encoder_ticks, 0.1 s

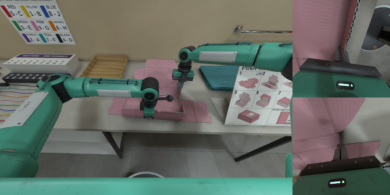R joints 106 34 -116 87 112 -79 52, 622 -204 58, -16 2 -99, -10 -100 0, 2. L joints 81 18 -89 112 80 -91 -1, 449 -17 15, 1 -1 -100, -100 10 -1, 3. Torso joints 519. Base. Head 0 47. Camera 132 0 510, 68 0 -73, 0 -100 0
3252,2436,724,3041,3322,1147,2639,2,2966,2254,1035,3327,2962,1011,2031,3,519,0,0,2048,2048,2582

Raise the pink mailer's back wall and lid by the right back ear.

3300,2484,697,3196,3164,1250,2768,0,2957,2254,1027,3320,2955,1018,2031,0,518,0,0,2048,2048,2582
